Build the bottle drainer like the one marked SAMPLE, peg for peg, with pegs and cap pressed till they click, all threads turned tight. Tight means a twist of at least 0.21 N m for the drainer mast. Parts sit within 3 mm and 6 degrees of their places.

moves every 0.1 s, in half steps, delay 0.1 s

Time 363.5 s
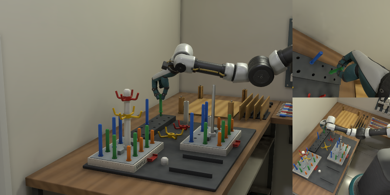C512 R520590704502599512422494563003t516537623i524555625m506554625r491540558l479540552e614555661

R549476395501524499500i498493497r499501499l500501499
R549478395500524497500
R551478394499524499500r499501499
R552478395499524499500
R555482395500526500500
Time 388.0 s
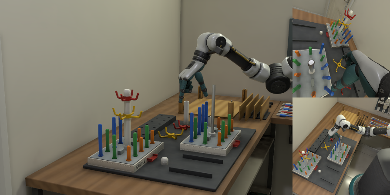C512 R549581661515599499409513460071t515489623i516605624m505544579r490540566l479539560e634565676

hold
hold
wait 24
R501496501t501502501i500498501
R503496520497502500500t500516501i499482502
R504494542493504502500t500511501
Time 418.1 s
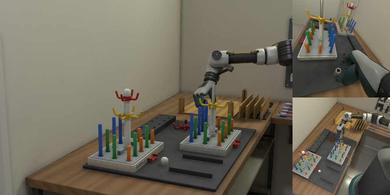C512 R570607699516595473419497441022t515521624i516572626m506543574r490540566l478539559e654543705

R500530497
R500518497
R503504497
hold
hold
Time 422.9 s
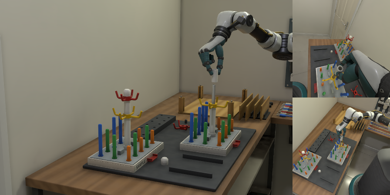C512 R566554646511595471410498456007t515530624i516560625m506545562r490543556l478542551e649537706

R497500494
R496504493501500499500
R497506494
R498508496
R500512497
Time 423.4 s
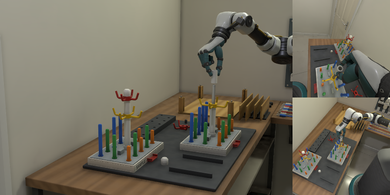C512 R566555646512595472410498456007t515530624i516560625m506545562r490543556l478542551e648541704

R500514497
hold
hold
hold
R501522496
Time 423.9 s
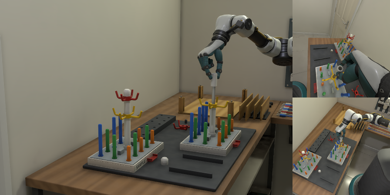C512 R565558646512595472410498456007t515530624i516560625m506545562r490543556l478542551e648542703

R500546497
R500564497
R500564497
R500552497
R500534497
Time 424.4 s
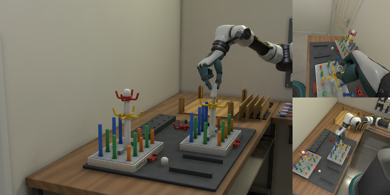C512 R566569646512595472410498456007t515530624i516560625m506545562r490543556l478542551e651549701

R500516497
hold
hold
hold
Rt501509498i501492498
Rt499500500i500499500
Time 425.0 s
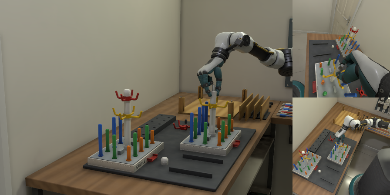C512 R565574646512595472410498456008t515530624i516561625m506545562r490543556l478542551e653553699

Rt500498500i500502500
R500496497t500496500i500504500
Rt501490500i500512500m500500502r500499502l500499501
Rt500491500m500499507r500497503l501497503
Rt500495500m500500507r500498506l500499504
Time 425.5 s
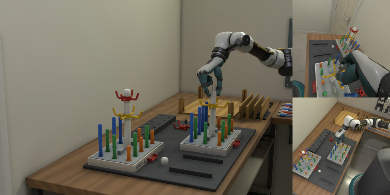C512 R565574646512595472410498456019t515523624i516569626m506545563r490542557l478541551e652552699

Rm500500506r500499504l500499503
Rm500500505l501499506
Rm500499505r500500502
R500490497r500500502
R500476497r500500502
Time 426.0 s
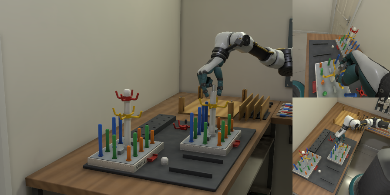C512 R565574646512595472410498456024t515520624i516574626m506544574r490541563l479539559e652552699

R496474507501506501500i499499500r500500502
R486484523503514500500r500500502
R476500546504522501500r500500502
R461510568506530503500
R450520582507536504500
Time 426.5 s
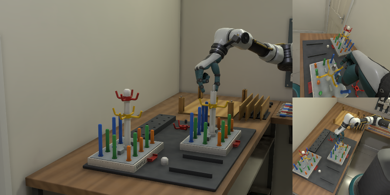C512 R560571654507596473405498469023t515520624i515573626m506543574r490540565l479539559e653547703

R444526585509538503500
R446534578510538501500
R450542571510538501500
R457554566510538501500
R465566563510538501500
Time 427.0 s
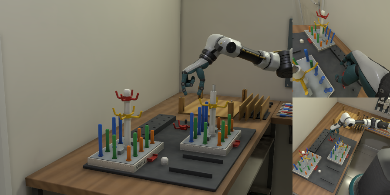C512 R547581675498598479400498501023t515520624i515573626m506543574r490540566l479539559e650556695

R475578562510538501500
R483588558510538501500
R491590550508536500500
R495590540507536498500
R498576526504530498500
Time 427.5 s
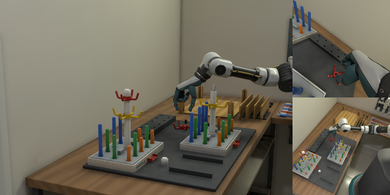C512 R542603689493599487405498532023t515520624i515573626m506543574r490540566l479539559e649568683

R499556510503518500500
R501534501501508501500
R503516497
hold
hold
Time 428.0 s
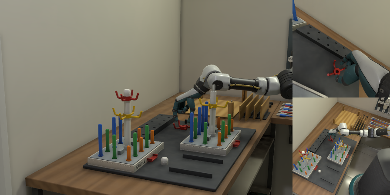C512 R542612691492599488408497540023t515520624i515573626m506543574r490540566l479539559e649572678

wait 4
R501494499
hold
hold
hold
R503510500
R504524501
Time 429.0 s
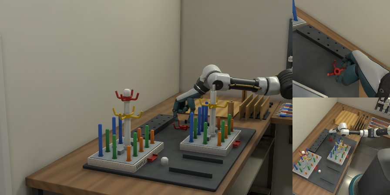C512 R542612691492599488408497540023t515520624i515573626m506543574r490540566l479539559e649572678

R504534501500502500500
R503528500
R501516499
R501504499
hold
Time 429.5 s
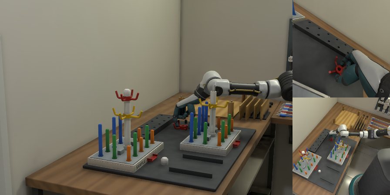C512 R542619692492599488409497541023t515520624i515573626m506543574r490540566l479539559e649573676

hold
Rt500505500i500493500
hold
Ri500493499
Rt500504500i501493499
Rt500504500i501494500
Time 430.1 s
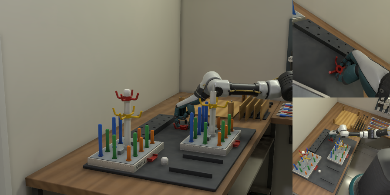C512 R543619692492599488409497541015t515525624i515566625m506543574r490540566l479539559e649573676

Rt500499500i500499500
Rt500504499i500496499m500500499
Rt501509498i501492497m500500497r500500497l500500498
R500488497500498500500t501511497i501492497l501500497
R501470496500496500500t501511497i502490497m500500497r500500497
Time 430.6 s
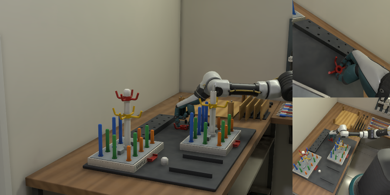C512 R542618691492599488409498541012t515526624i515563625m507544572r490540563l479539558e649573676

R507446487501490501500m500500497r500500497l501501497
R515426476503482500500m500500497
R523412461500474500500i501489497m500500497r500500497l500500498
R527400451499468499500t501510498m500500497r500500497l500500498
R530396445499466499500m500500497l500500498
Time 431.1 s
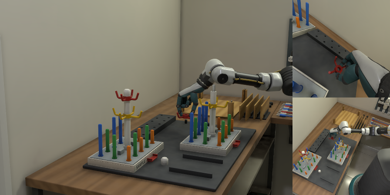C512 R545603686493599488404497528012t515527624i516563625m507544568r490540560l479539554e652569683

R530394443500464500500t501511498m500500497r500501498l500501498
R531398438500464500500
R532398434499462499500m500501498r499501498l500501499
R533402430499462499500
R536408424499462499500
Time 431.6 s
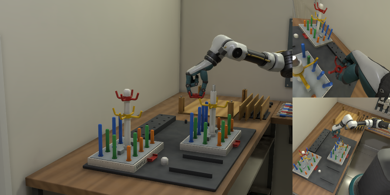C512 R554576670498599487400497494012t516527624i515563625m507545564r490541557l479541552e654550701

R539416418499464499500m500500499r500502499l500501499
R541426413499466499500
R539438415500470500500
R533456424500476500500
R524476443499486499500
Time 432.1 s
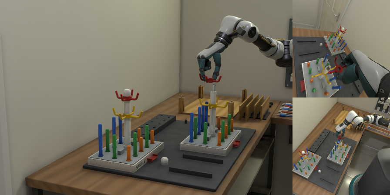C512 R564560652501599487405497469012t516527624i515563625m507545563r490543556l478542551e651544703

R513496466499494499500
R505506483
hold
hold
hold
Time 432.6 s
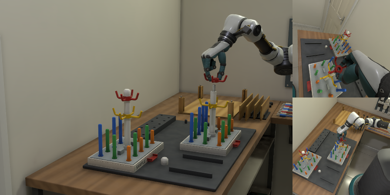C512 R566560646502599486407497465012t516527624i515563625m507545563r490543556l478542551e648551698

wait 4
R498498496
hold
hold
R498498496
hold
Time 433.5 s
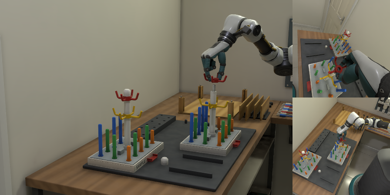C512 R566560646502599486407497465012t516527624i515563625m507545563r490543556l478542551e648552697

hold
R497500497497500500500
R494502497496500499500
R494502497
hold
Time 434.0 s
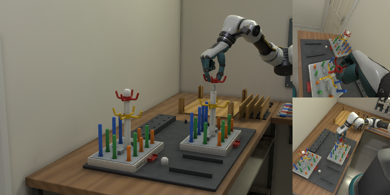C512 R565561646503599484407497465012t516527624i515563625m507545563r490543556l478542551e648552697

R498502496
R500508497
R500512497
R500512497
R501508496
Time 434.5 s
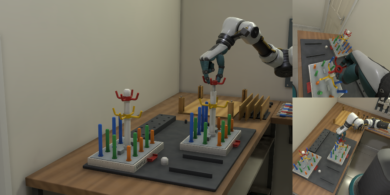C512 R565563646503599484407497465012t516527624i515563625m507545563r490543556l478542551e649554696

hold
R498500496
hold
hold
hold
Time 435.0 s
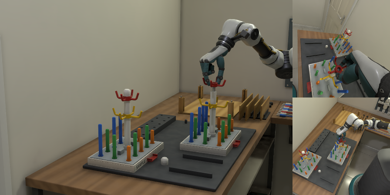C512 R565564646503599484407497465012t515527624i515563625m507545563r490543556l478542551e649555696

R500506497
R500516497
R498522496
R500518494
R501510496
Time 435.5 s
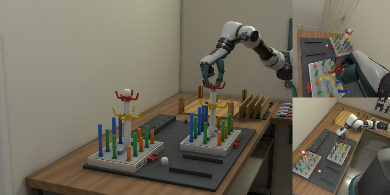C512 R565567646503599484407497465012t515527624i515563625m507545563r490543556l478542551e650556695

hold
R498498496
hold
hold
Rt500506499i501495499
